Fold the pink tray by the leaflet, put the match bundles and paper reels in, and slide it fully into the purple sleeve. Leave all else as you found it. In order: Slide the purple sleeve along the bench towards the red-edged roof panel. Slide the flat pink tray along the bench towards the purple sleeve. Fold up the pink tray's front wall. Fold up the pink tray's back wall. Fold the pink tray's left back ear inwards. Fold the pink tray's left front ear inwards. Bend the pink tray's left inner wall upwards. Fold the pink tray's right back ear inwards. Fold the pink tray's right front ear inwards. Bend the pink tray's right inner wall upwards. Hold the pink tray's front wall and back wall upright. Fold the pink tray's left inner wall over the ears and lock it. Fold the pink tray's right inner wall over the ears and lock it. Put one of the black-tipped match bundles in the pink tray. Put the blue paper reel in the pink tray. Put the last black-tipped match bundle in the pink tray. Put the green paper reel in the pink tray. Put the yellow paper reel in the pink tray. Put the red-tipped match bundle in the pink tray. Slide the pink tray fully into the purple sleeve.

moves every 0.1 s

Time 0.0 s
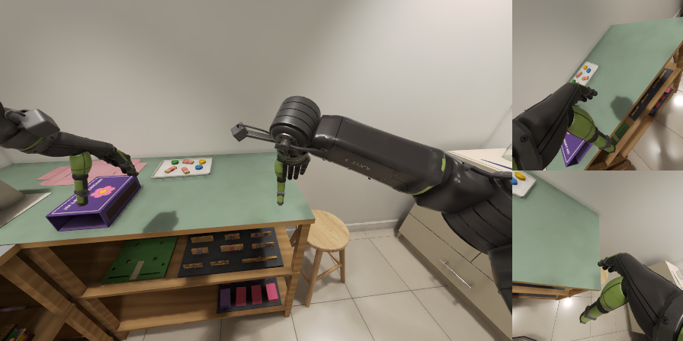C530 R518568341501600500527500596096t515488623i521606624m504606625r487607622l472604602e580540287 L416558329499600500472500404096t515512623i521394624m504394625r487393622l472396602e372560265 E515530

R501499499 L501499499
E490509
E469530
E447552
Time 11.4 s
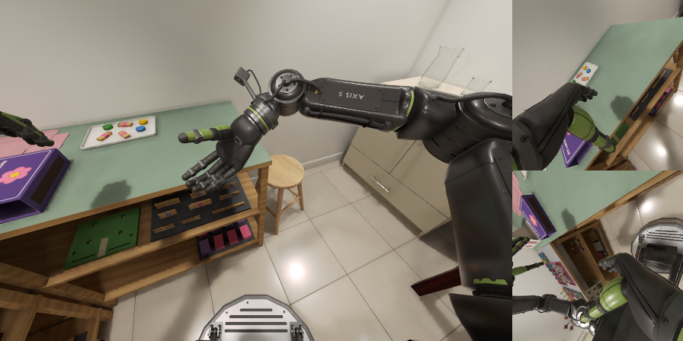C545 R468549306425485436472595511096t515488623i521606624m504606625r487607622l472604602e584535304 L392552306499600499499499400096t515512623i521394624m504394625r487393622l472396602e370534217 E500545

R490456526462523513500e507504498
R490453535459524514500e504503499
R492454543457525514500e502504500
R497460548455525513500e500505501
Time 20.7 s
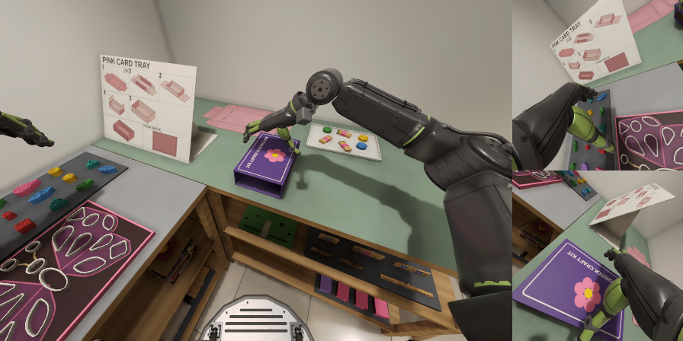C545 R511583352500600500408500539096t515464607i521630607m504631608r487631604l470621589e593552301 L391552306499600499499499400096t515512623i521394624m504394625r487393622l472396602e370535217 E500545

R500526501
R500523501
R500518500l499503496
R501516499
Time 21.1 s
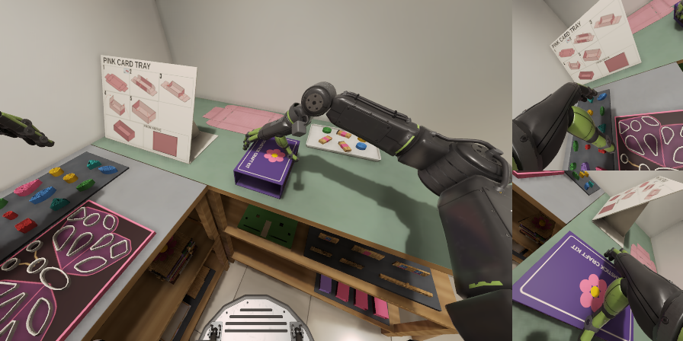C545 R510589353502600500408502539096t514463605i521630607m504631608r487631604l470621588e593555302 L391552306499600500499500400096t515512623i521394624m504394625r487393622l472396602e370535217 E500545

R501515500
Rl499503496
R502513501t502502503
R504512500
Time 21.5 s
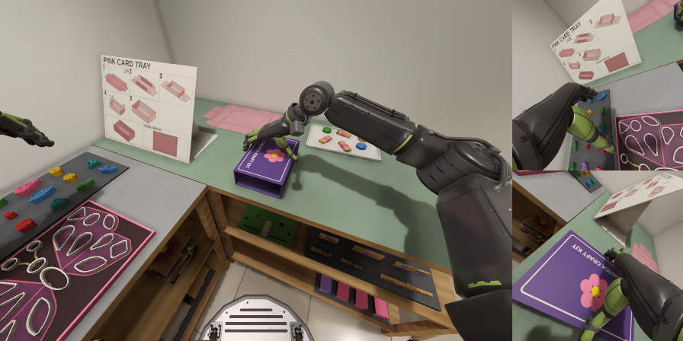C545 R511590353504600499408504538096t514463605i521630607m504631608r487631604l470622587e592555303 L392552306499600500499500400096t515512623i521394624m504394625r487393622l472396602e370535217 E500545

R512510496501504504500t502502503l499503496
R523508491501508505500
R533507487501511505500t503502502l500501499e538504475
R540507484501513504500l500501499
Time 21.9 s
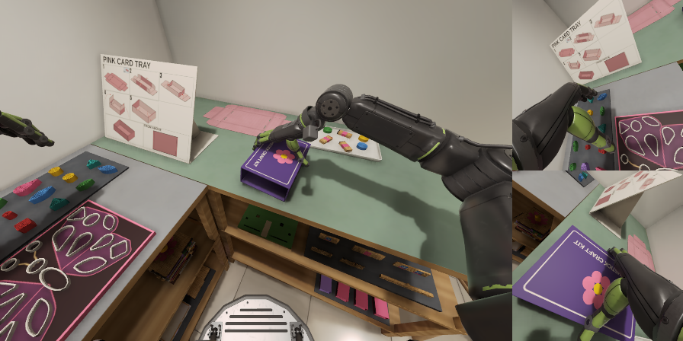C545 R520589348502600500413502550096t515464606i521633604m504631608r487631604l470624585e601554297 L392552306499600499499499400096t515512623i521394624m504394625r487393622l472396602e370534217 E500545

R542508482500513503500t503502501i500495503l500502498
R542508482500513502500i500495504l500502497
R541508483500513501500i500494505
R541508483500513501500i500493505l500501499
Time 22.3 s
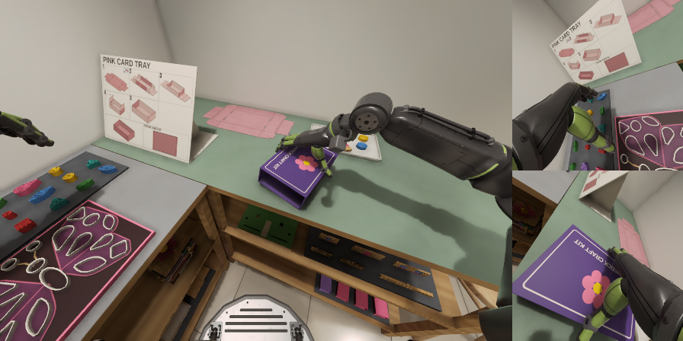C545 R537589342501600500424501565096t517463605i521633604m504631608r487631604l470624584e615554284 L392552306500600499499499400096t515512623i521394624m504394625r487393622l472396602e370535217 E500545

R542508482500514501500t500503503i499492506
R542508482500514501500i499492506
R542508483500513501500t499503503i499492506
R542509483500513501500t498503503i499491507
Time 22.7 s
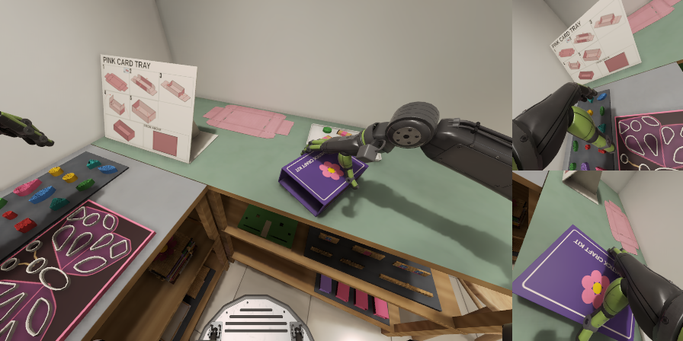C545 R551589335501600500437500578096t517463606i521633605m504631608r487631604l469625583e625554270 L392552306500600500499499400096t515512623i521394624m504394625r487393622l472396602e370535217 E500545

R542509484500513501500i499490507
R543509485500512501500t497503503
R544509488500511501500i499489508
R545509490501510501500t496503503
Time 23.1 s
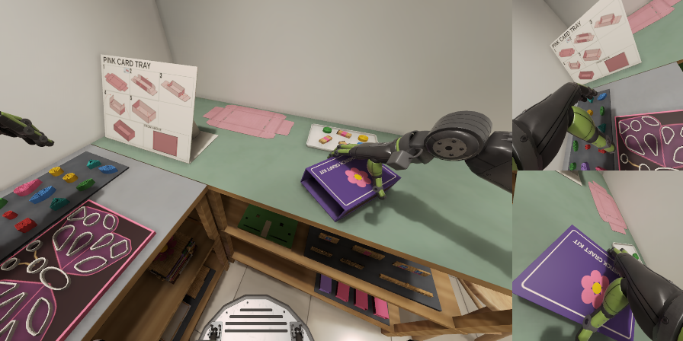C545 R570589329501600499454501589096t518463606i522632606m504631608r487631604l469625583e631554254 L392552306500600500499500400096t515512623i521394624m504394625r487393622l472396602e370535217 E500545

R546508491501510501500t495503503
R545508491501510501500t494504503i498489507
R545508492501509501500i498489507
R546508492501509501500t494504503
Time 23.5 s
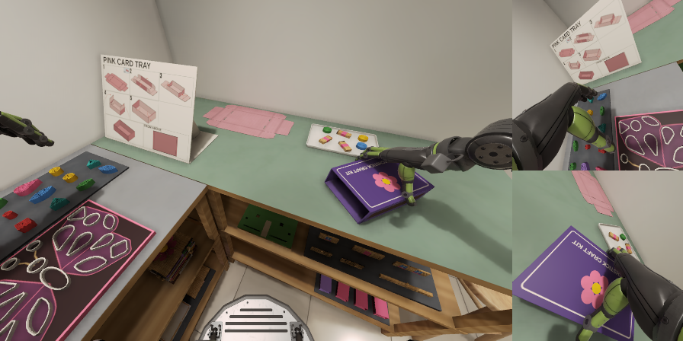C545 R588589325501600499468501595096t517463606i522630607m504631608r487631604l469625583e634553240 L392552306499600500499500400096t515512623i521394624m504394625r487393622l472396602e370535217 E500545

R546508492501509501500t494504503
R545508492502510501500t493504503i498490506
R545507492502510500500e500499470
R546507492502509500500i498490506e500501473
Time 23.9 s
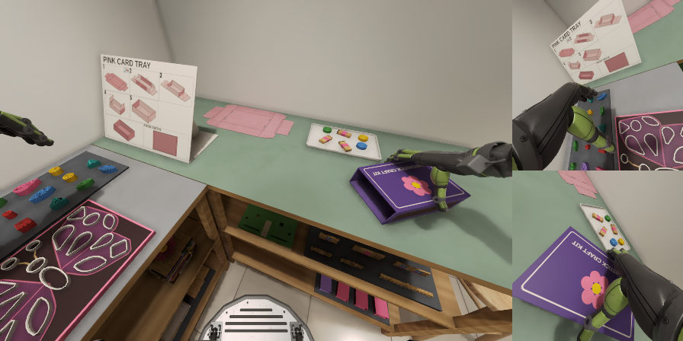C545 R606589322501600499482501598096t515463606i521629607m504631608r487631604l469625583e634551229 L392551306499600500499500400096t515512623i521394624m504394625r487393622l472396602e370534218 E500545

R545507492502509501500
R545507492502509501500t494504503
R545507492501509500500
R546507492502510500500i498492505
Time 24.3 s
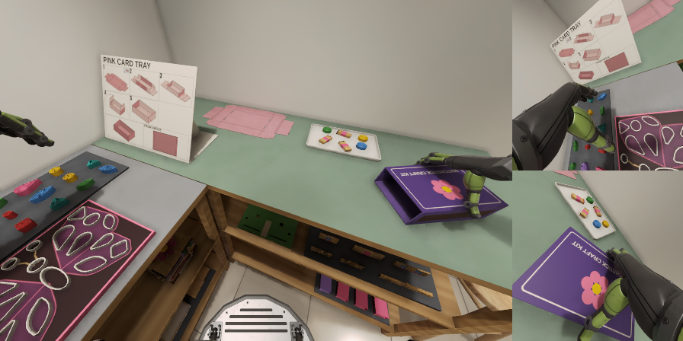C545 R624590319500600498496502600096t515463606i521629608m504631608r487631604l469625583e633552222 L391552306500600500499500400096t515512623i521394624m504394625r487393622l472396602e370535218 E500545

R545507492502509500500t495505504
R544506492502508500500
R539506493502507500500i498493505
R531506494502506500500
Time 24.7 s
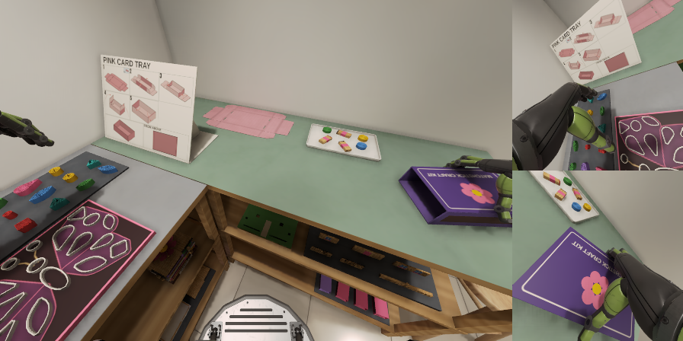C545 R639590316500600498508502600096t514463606i521629608m504631608r487631604l469625583e633551218 L391552306499600500499500400096t515512623i521394624m504394625r487393622l472396602e370535218 E500545

R519506496
Ri499493504
Rt496505504i499493504
hold
hold
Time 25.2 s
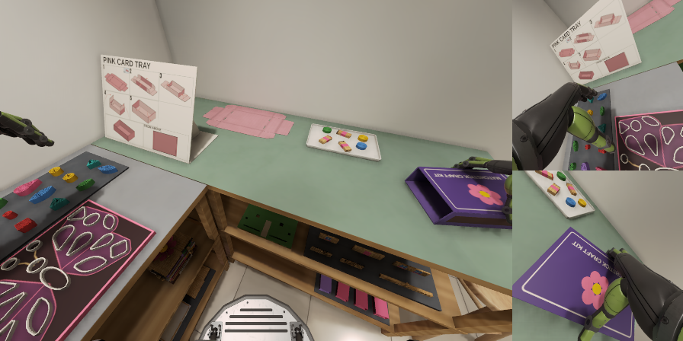C545 R642590315500600498510502599096t514463606i521629608m504631608r487631604l469625583e633551218 L391552306499600500499500400096t515512623i521394624m504394625r487393622l472396602e370535218 E500545

Le497509506
Rt497505504i499494503 Le494518512
Le493522514
Le495517512
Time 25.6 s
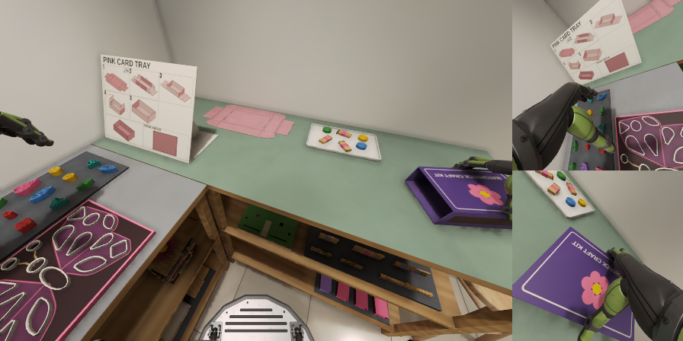C545 R642590315500600498510502599096t514463606i521629607m504631608r487631604l469625583e633551218 L391552306500600500499500400096t515512623i521394624m504394625r487393622l472396602e368541222 E500545

Ri499495503 Le496516513
Le497513511
Rt497506504 Le498510509
Ri499495503 Le498509507
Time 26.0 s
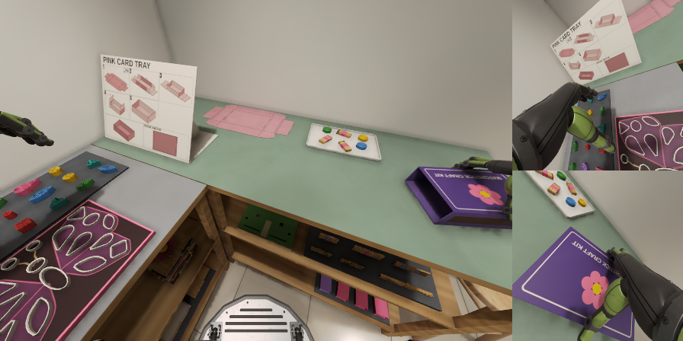C545 R642589315500600498510502599096t515463606i521629607m504631608r487631604l469625583e633551218 L391551306499600500499500400096t515512623i521394624m504394625r487393622l472396602e366546226 E500545

Ri500496503 L503500502
R503504501 L512502506500502500500
R503501501 L523505512500503500500
R502498501t498506505 L534508519501505500500
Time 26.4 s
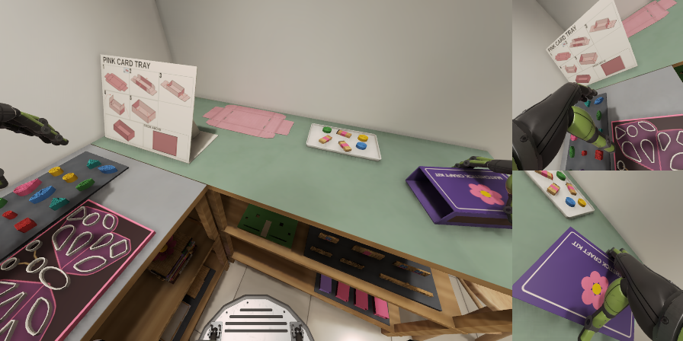C545 R642589315500600498510502599096t514463606i521629607m504631608r487631604l469625583e632551218 L398553309499600500495500400096t515512623i521394624m504394625r487393622l472396602e366549231 E500545

R502494501i499496503 L543511524501506500500
R501487501 L547512526502507499500e504510543
R500483501i499498502e499503501 L547512526502507499500e506509544
R497480502t501500500i500501500 L546512525502507499500e510508545
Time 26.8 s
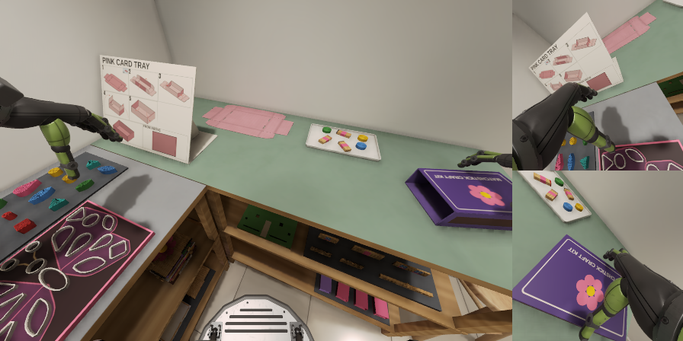C545 R642584315500600500510500600096t513469610i520626610m504631608r487631604l469625583e632551217 L418558320500600503485503401096t515512623i521394624m504394625r487393622l472396602e367553250 E500545

R493480505t502496497i501503498 L547512525502507500500e513509547
R484484512501497501500t502495496i501504497 L547513526502507499500
R473492520501492501500 L546513526502507499500
R464497527502490501500 L546513526501507499500
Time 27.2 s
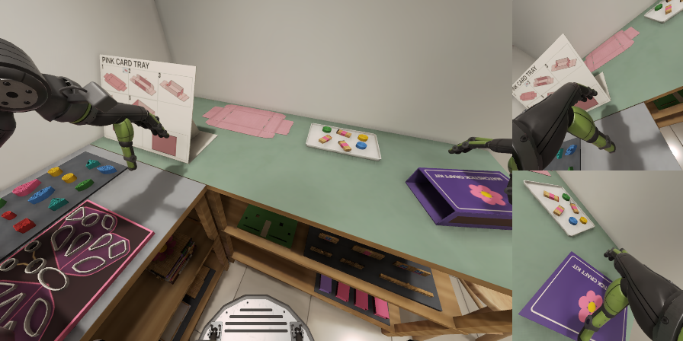C545 R636578320499600501504499600096t515464607i521629607m504631608r487631604l469625583e633552223 L436563330501600505476505403096t515512623i521394624m504394625r487393622l472396602e374557270 E500545

R457499531502489501500 L546513526502508499500
R455499533502488501500 L545513527502507499500
R455499533502488501500 L543513528502506499500
R455499532502489501500 L541513531502504500500
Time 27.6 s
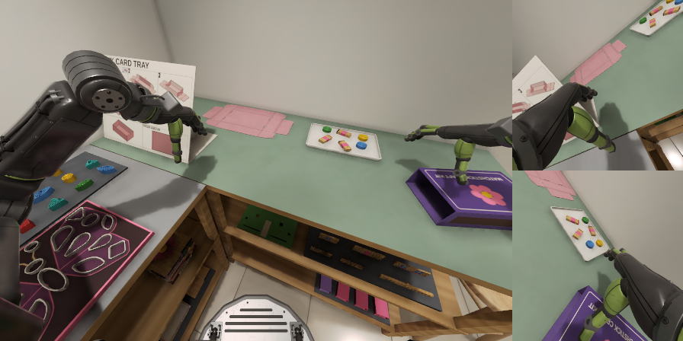C545 R614578336498600504484496599096t515464606i521630607m504631608r487631604l469625583e633552237 L459570343503600507465508407096t515512623i521394624m504394625r487393622l472396602e387561287 E500545

R455499532502489501500 L539513533502500500500
R455499532502488501500 L536513536503496499500
R455499532503488501500e491500540 L533513538503493499500
R455499532503489501500 L530514541503491499500
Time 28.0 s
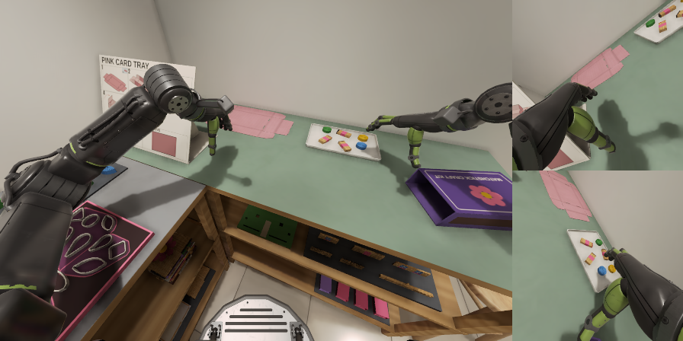C545 R594579350495600506467493594096t515464606i521630607m504631608r487631604l469625583e630554254 L475576360503599510471510405096t515512623i521394624m504394625r487393622l472396602e402564299 E500545

R455499531502489501500 L527514543503491499500
R455499531502488501500e483500541 L521516545502491500500
R455498532503488501500e480499540 L514515548502491500500
R455498532503489501500e477501539 L505514550503491499500
